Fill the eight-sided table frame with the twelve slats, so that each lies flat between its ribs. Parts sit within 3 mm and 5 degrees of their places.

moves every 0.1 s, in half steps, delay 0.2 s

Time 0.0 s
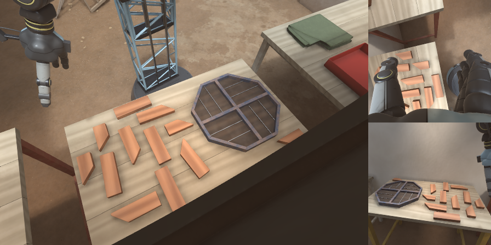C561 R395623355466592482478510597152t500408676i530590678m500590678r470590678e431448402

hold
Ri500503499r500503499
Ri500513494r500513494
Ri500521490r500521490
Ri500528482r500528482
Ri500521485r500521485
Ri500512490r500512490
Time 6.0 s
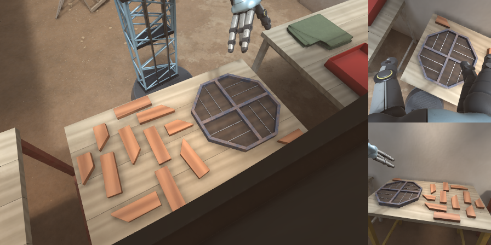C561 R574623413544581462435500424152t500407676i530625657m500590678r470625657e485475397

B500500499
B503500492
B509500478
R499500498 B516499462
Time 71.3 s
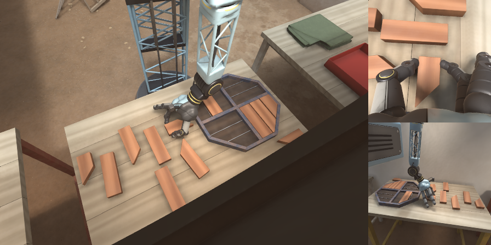C561 R490690348448582475453497588049t500462675i530612667m500535678r470613666e517516363

R500448500i500498501r500492505
R500460500r500492505
R500478500i500496502r500492504
hold
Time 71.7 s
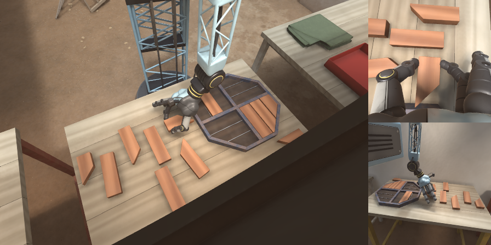C561 R490680348449582475453497588049t500462675i530607671m500535678r470604672e515506366

Ri500495503r500496502
Ri500495503r500496502
R500498500
R504488502500494500500
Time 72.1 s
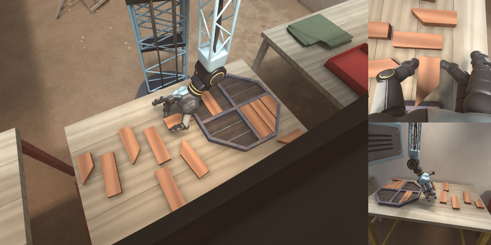C561 R490678348449582475453497588049t500462675i530603673m500535678r470597675e515505366

R510480506498486502500
R518484510498476502500
R526494513498470502500
R530500515498464502500
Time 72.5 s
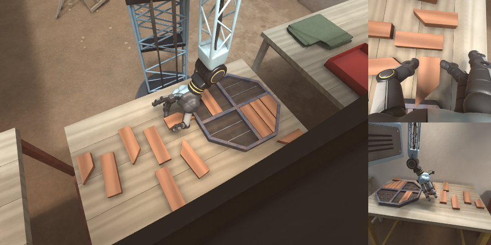C561 R491675348450581471447497585049t500462675i530600675m500535678r470595677e518503367

R530500515498462500500
R530500517498462500500
R530500515496462500500
R530500513496462500500
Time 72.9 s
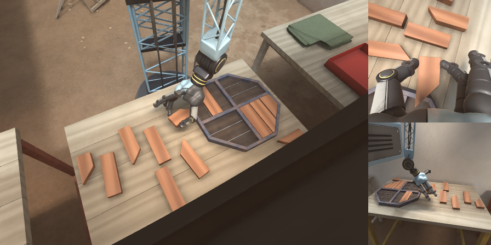C561 R497675351458581458427498569049t500462675i530600675m500535678r470595677e523504369

R530500513498462500500
R530498513498462500500
R530500513496462500500
R528500515496464498500
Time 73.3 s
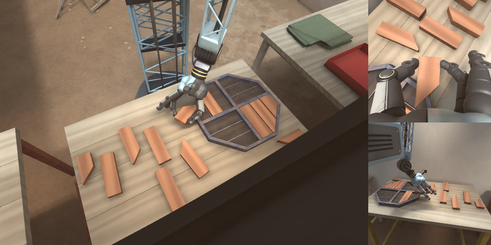C561 R504675353471580447412499547049t500462675i530600675m500535678r470595677e525506370

R528500513498464498500e510514502
R526500513498462500500
R528500513498462500500
R530500513498462498500
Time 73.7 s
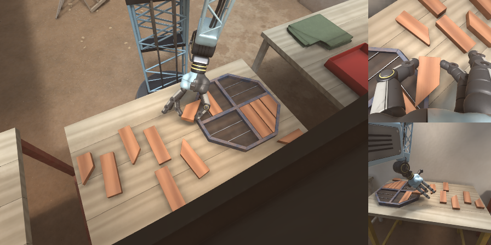C561 R511675356486579440402500522049t500462675i530600675m500535678r470594677e528509370

R530500511496462498500
R528500513496462498500
R528500513498462498500
R528500511498462498500e502510498
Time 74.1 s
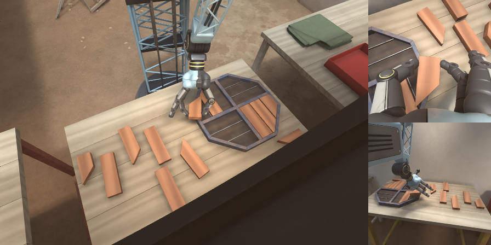C561 R517675359504577437400500495049t500463675i530600675m500535678r470594677e529512369

R528500511498462498500e502510498
R528502511498464498500e502512498
R524504509500466496500e500514498
R516512508500476498500e500518496
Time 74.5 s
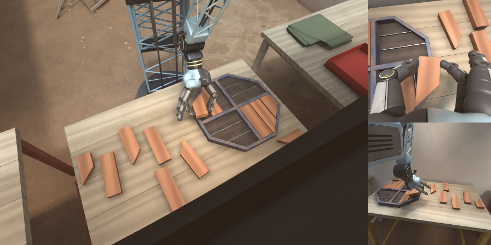C561 R524675361522576439405501468049t500463675i530600675m500535678r470594677e529514369

R510516506500486498500e498520494
R506514502500492498500
R502506500
R500502500500498500500
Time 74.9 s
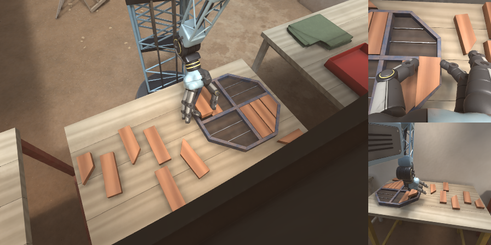C561 R527678363532576443411502454049t500463675i530600675m500535678r470594677e529517368

R500502500
R502502500
hold
hold
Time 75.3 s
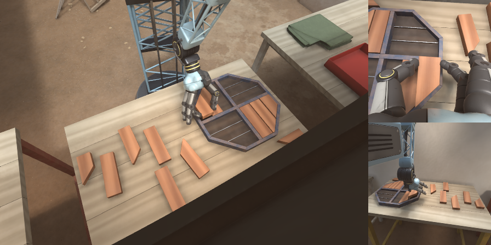C561 R528679363533575443412502452049t500463675i530600675m500535678r470594677e529518368

hold
hold
R496502504
R494504508
hold
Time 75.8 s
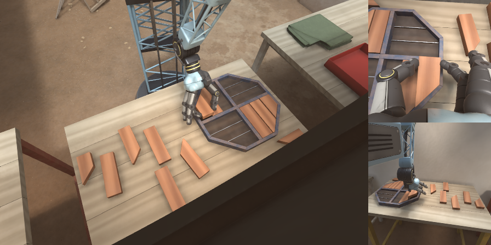C561 R528679363533575443412502453049t500463675i530600675m500535678r470594677e529518368

hold
R498500500
hold
hold
hold
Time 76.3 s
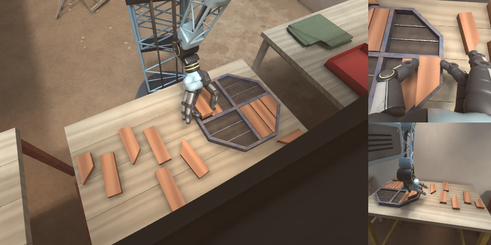C561 R527679364533575443412502453049t500463675i530600675m500535678r470594677e529519368

R500504502
R500508502
R500512500
R500514500
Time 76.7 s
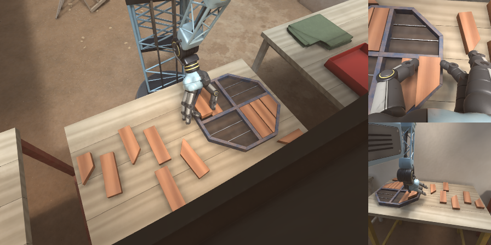C561 R527680364533575443412503453049t500463675i530600675m500535678r470594677e529520368

R498514500
R498514502
R498510502500498500500
R498508502
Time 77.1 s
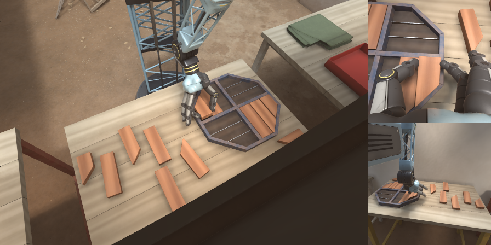C561 R527683364533575443412502453049t500463675i530600675m500535678r470594677e529524367

R498504500
hold
R500502500
hold
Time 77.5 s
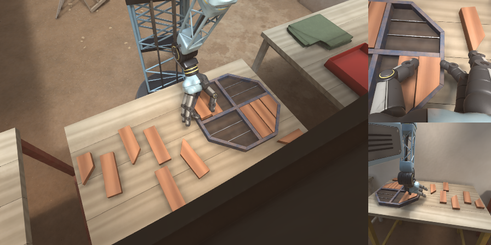C561 R527684364533575443412503452049t500462675i530600675m500535678r470594677e529525367

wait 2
Rt500514497m500479495
Rt500501500m500499500
Rt500499500m500501500
hold
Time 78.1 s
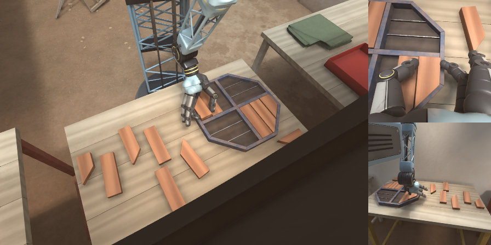C561 R527685364533575443412503452050t500462676i530600675m500536678r470594677e529525367

Rt500499500
Rt500499500m500500499
Rt500496500m500503500
hold
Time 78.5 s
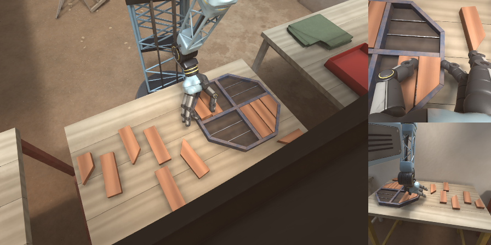C561 R527685364533575443412503452054t500460676i530600675m500538678r470594677e528525367

Rm500502500
Rt500499500i500510494m500501500r500513493
R498488498i500517489m500501500r500519490
R496466492i500518487r500520489e500462506
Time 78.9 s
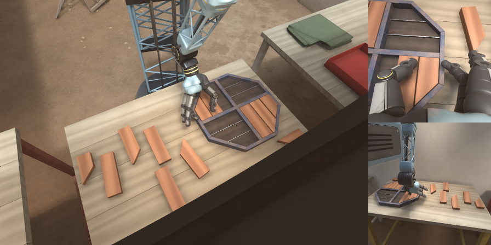C561 R527685364533575443412503452059t500457676i530601674m500540678r470596676e529525367

R487454470i500516488r500516489
R479458438502500502500i500510492r500511491
R468472409502500504500t500497500i500507494m500503500r500509492
R462486395502500504500r500509492e454456493
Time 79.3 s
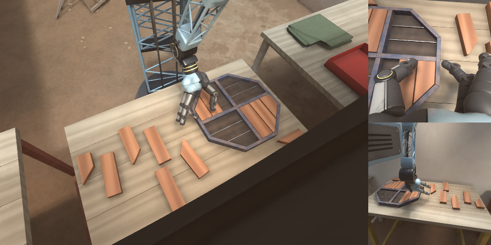C561 R524677358533576444412502452060t500457676i530621660m500540678r470617664e526515367

R462496395i500502498r500505496e454472489
R462498395502502504500t500499500r500505496e454478489
R462496395504502504500r500504496e456480491
R460496395r500502498e456484491
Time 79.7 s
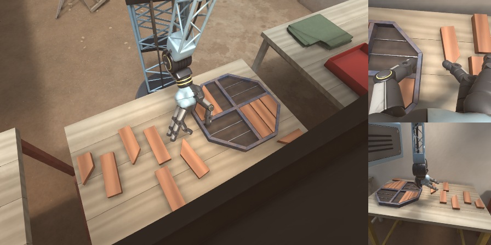C561 R517676336531577445412501452065t500455676i530624657m500543678r470623659e515508365

R460496395502500504500r500502498
R462498397502500504500r500504497
R462496395502500504500
R462498395502500504500r500502498e448504487
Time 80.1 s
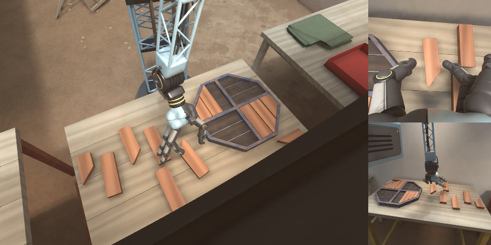C561 R509675314529579446412500452065t500455676i530624657m500543678r470623659e505506363

R462496395502500504500e450508487
R462498397e444512487
R462498397502500504500e438516487
R464502401e434524487
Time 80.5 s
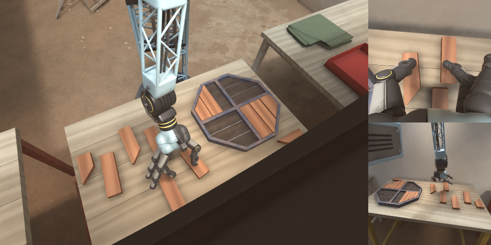C561 R501675293527581447412499452065t500455676i530624657m500543678r470625657e493508360

R470504417502502502500e440524489
R479514446
R489516472500500502500
R496512488
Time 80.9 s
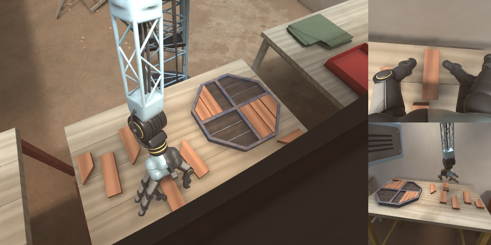C561 R494677275526582449412498453065t500455676i530624657m500543678r470625657e481513357

R502504494
R500502498
hold
R500500500
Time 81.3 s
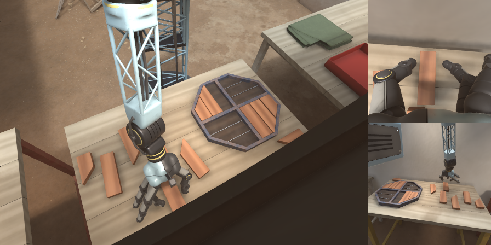C561 R494678274525582449412497453065t500455676i530624657m500543678r470625657e480515357

hold
hold
R502520500
R504540502
R504550502
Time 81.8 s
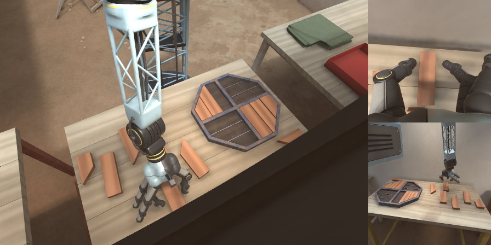C561 R494679273525582448412497453065t500455676i530624657m500543678r470625657e480517357

R502546502
R500538500e508536496
R500532502e508532496
R500516500e508518498
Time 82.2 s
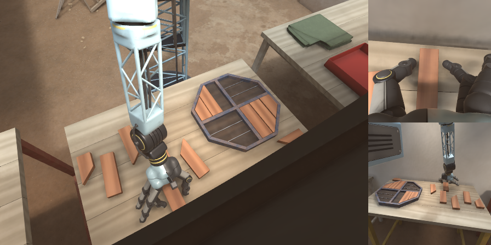C561 R494689274525582449412497452065t500455676i530624657m500543678r470625657e481525355

R500506502e502504500
hold
Rt500502500m500499500
Rt500505500m500495500
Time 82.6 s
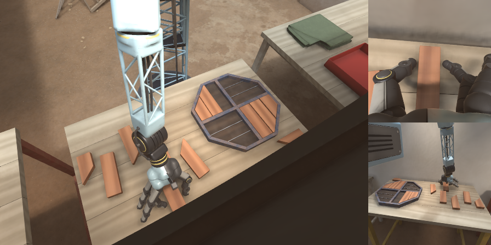C561 R495691274525582449412497453065t500455676i530624657m500543678r470625657e481527355

Rt500508500m500492500
Rt500511500m500489500
Rt500502500m500496500
Rt500510498i500496504m500485496r500495504
Rt500519494i500493506m500470490r500493506
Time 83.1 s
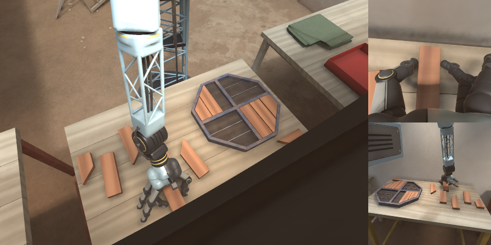C561 R495691274525582449412497453052t500461676i530624657m500537678r470625657e481527355

Rt500526492m500461486r500493506
R500496500i500492506m500463486r500492506
R500484500t500527492i500492506m500461486r500492506
R500470500i500492506r500492506e496470504
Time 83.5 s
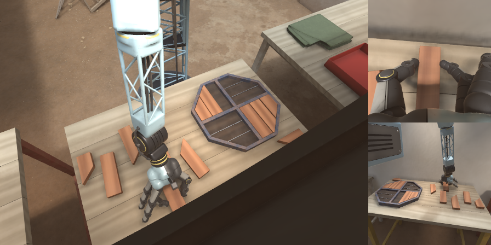C561 R495691274525582449412497453049t500462675i530618663m500535677r470618662e481527355

R500454500i500492505r500492505e498458506
R500446500t500526492i500492505r500492505e496450508
R500446500i500492505r500492505e492450508
R500458500i500492505r500492505e492462506
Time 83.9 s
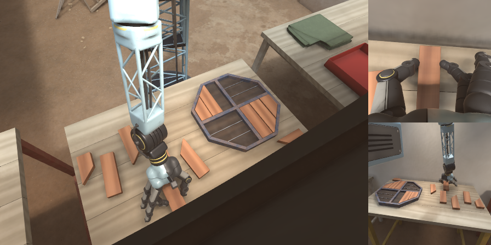C561 R495685274525582448412497453049t500463675i530609669m500535677r470609669e481520356

R500478502i500493504r500492504e492478504
R500492500e496492502
Re498500500
Ri500498501r500496501
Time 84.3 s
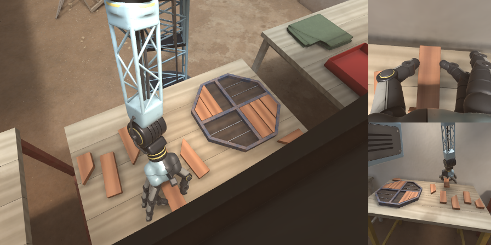C561 R495677274525582448412497453049t500463675i530600674m500535677r470599675e480515357

R502498504500498500500
R514498520500492500500
R529498537500486502500
R547500561500478502500e540486505
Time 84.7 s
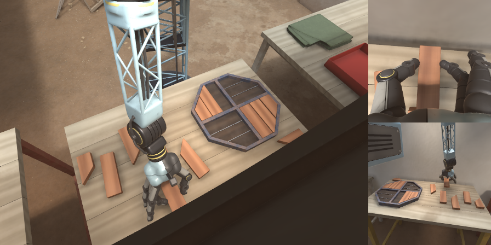C561 R495677274526582449413497452049t500463675i530598675m500535678r470594676e480514357

R560498577500472504500e552478509
R566500585498470504500
R566498587498470504500
R566500589500468504500
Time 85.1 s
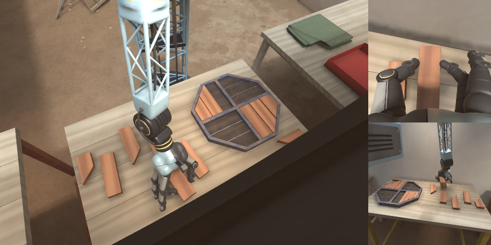C561 R505677287532582453422495438049t500463675i530598675m500535678r470594676e490510359

R566498587500468504500e550484513
R568500587498468502500
R568500589498470502500
R566500587498470502500
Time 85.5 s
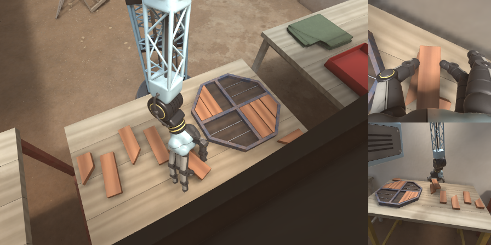C561 R519677306540582460438492422049t500463675i530598675m500535678r470594676e501507361

R566500587498468502500e554492517
R568500587498468502500
R568500587498468502500
R568498586498468502500
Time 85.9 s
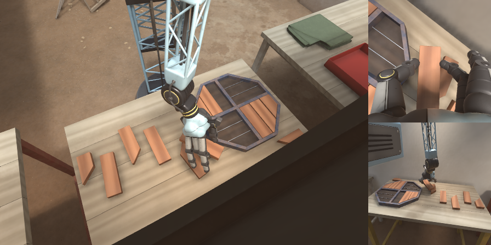C561 R533677324547582467457489411049t500463675i530598675m500535678r470594676e513506365

R566498587498468502500e561496525
R568498587498470502500
R568500586498470502500
R568500586498468502500
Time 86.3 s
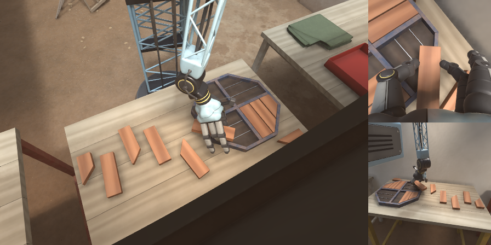C561 R547677342552582477478486403049t500463675i530598675m500535678r470594676e525505370

R566500587498468502500e559498531
R568498587496470500500e563498535
R568498588496470500500e565500539
R568498586496468500500e563500541
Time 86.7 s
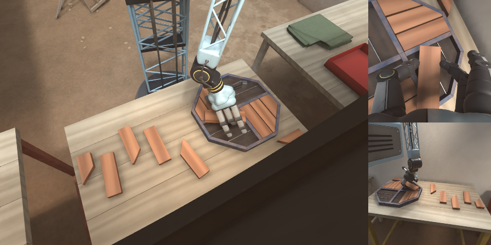C561 R561677360555583487500484401049t500463675i530598675m500535678r470594676e537505376

R568498587498468500500
R568500587498470502500
R568500586496470500500
R566500585496470500500e557502549
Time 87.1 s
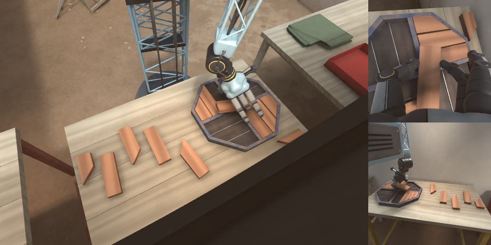C561 R575677379557582497522481404049t500463675i530598675m500535678r470594676e550504384

R560504577498472500500e553504547
R545510557498478500500e541510533
R527516533498486500500
R510514514
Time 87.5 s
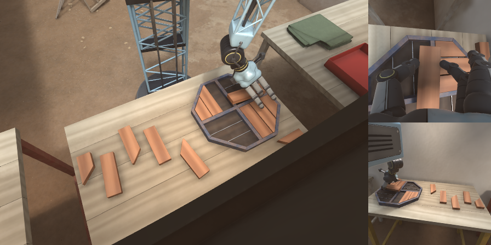C561 R588678395556582506541479411049t500463675i530598675m500535678r470594676e560505393

R502508508
R500502504
R500500502
R500500500500498500500
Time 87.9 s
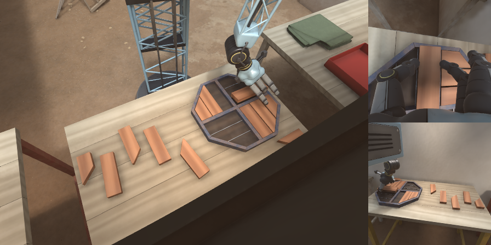C561 R591680399556582508544478413049t500463675i530598675m500535678r470594676e562507394

hold
hold
hold
hold
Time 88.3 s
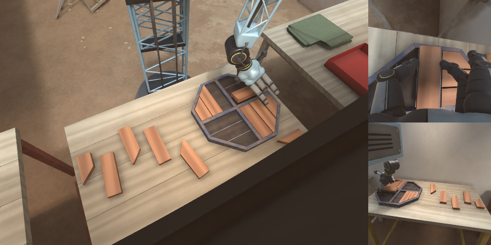C561 R591681399556582509545478413049t500463675i530598675m500535678r470594676e562508394

hold
R498498502
R498502502
R498506502
R500512502
R500514500
R500514500
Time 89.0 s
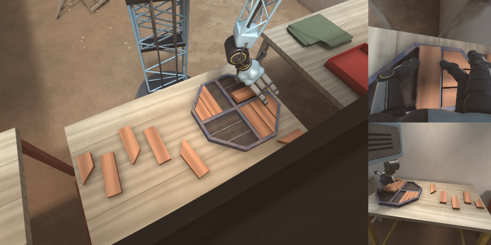C561 R590681399556582509545478413049t500463675i530598675m500535678r470594676e562509394

R500514498
R500512498
R500508500
R498504500
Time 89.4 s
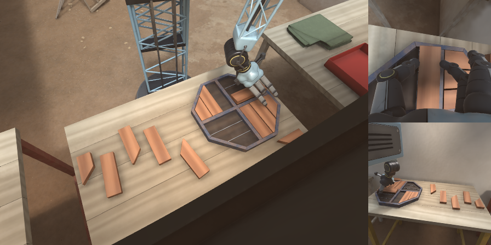C561 R591685399556582509545478413049t500463675i530598675m500535678r470594676e562512393

hold
hold
R500500500
hold
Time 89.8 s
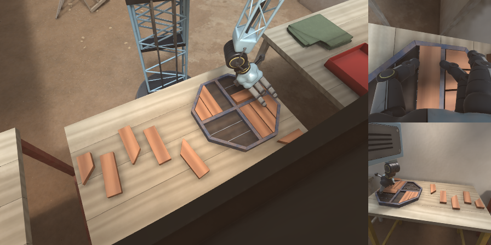C561 R591686399556582509545478413049t500463675i530598675m500535678r470594676e563513393

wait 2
Rt500513497m500479495
Rt500499500m500499500
Rm500501500
R500500500t500495501i500502499r500502499
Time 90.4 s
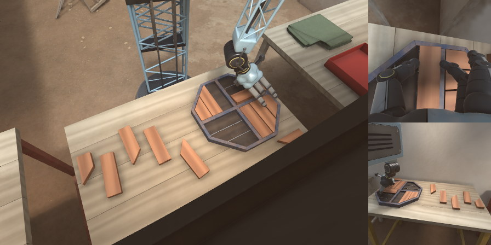C561 R591686399556582509545479413037t500466675i530598675m500527676r470594676e563513393

Rt500496501m500507501
Rt500494500i500514492m500507500r500514493
Rt500495500i500519488m500505500r500517491
Ri500519487r500521488
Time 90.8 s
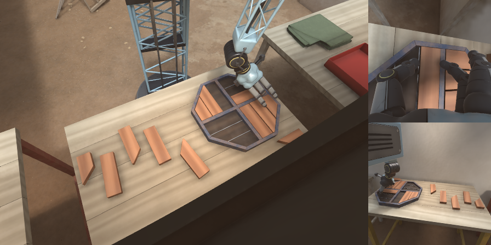C561 R591686399556582509545478413052t500462676i530601674m500537678r470597674e563513393

Rt500497500i500514489r500515490
Ri500509492r500513490
R498488500
R496466498500502500500i500503497e494466506
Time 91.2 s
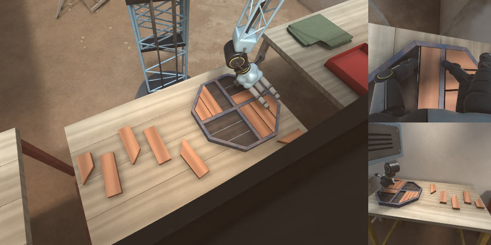C561 R591686399556582509545478413060t500457675i530621660m500540678r470619662e563513393

R478450490500506500500r500503498e484452502
R447448477502516500500i500501499e468452489
R421464464504524500500t500498500m500503500e455468471
R407482458504528500500e449490459
